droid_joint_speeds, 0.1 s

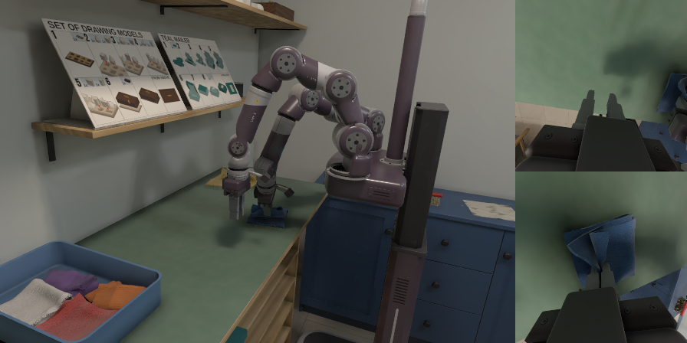R joints -51 72 -11 95 -28 44 66, 358 66 909, 7 -42 -90, 14 -89 43, 7. L joints 21 21 36 102 0 20 -21, 375 309 990, 0 0 -100, 0 -100 0, 26. Torso joints 830. Base. Camera -82 1281 1463, 36 -89 -29, -92 -39 5

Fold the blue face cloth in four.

[-0.04, 0.12, 0.00, -0.14, 0.02, 0.04, -0.01, 0.95, 0.00, 0.00, 0.00, 0.00, 0.00, 0.00, 0.00, 0.73, 0.000, 0.000, 0.000, 0.00]
